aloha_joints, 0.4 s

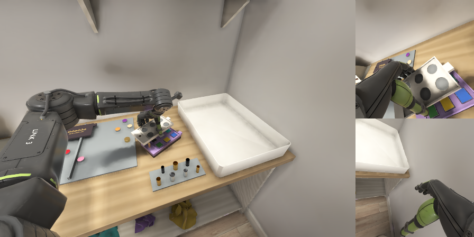R joints 89 82 -60 133 -99 87 -130, 378 -304 242, 0 0 -100, 100 0 0, 96, tips 15 -12 123, 21 106 124, 4 106 125, -13 107 122, -28 104 102. L joints 94 49 -101 96 58 -98 115, 530 342 97, 0 0 -100, -37 -93 0, 91, tips 15 10 124, 21 -96 125, 4 -97 125, -13 -97 122, -27 -90 109. Torso joints 342. Base. Camera 101 33 545, 73 31 -61, 39 -92 0
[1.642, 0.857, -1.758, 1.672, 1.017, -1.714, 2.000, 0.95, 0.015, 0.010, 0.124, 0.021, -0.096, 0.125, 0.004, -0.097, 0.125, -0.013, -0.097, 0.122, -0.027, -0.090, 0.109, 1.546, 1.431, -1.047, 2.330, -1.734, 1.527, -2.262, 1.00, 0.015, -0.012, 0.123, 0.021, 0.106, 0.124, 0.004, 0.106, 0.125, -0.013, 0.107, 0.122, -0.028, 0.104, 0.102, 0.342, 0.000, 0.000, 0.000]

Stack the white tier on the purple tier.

[1.602, 0.857, -1.762, 1.695, 1.004, -1.709, 2.042, 0.79, 0.015, -0.031, 0.126, 0.021, -0.072, 0.125, 0.004, -0.087, 0.125, -0.012, -0.092, 0.122, -0.027, -0.090, 0.109, 1.546, 1.431, -1.047, 2.331, -1.734, 1.526, -2.262, 1.00, 0.015, -0.012, 0.123, 0.021, 0.106, 0.124, 0.004, 0.106, 0.125, -0.013, 0.107, 0.122, -0.028, 0.104, 0.102, 0.343, 0.000, 0.000, 0.000]
